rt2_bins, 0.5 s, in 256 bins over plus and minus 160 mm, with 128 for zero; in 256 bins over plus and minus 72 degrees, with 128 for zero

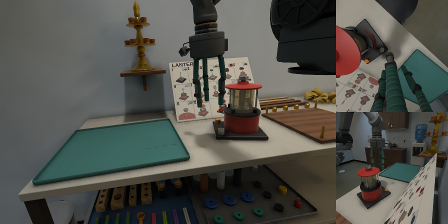R 447 -187 148, -3 -6 -100, -53 85 -4, 60. Base. Camera 254 328 286, 55 -78 -30, -83 -55 -7

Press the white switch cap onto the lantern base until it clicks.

0 145 155 167 133 125 135 135 128 128 128
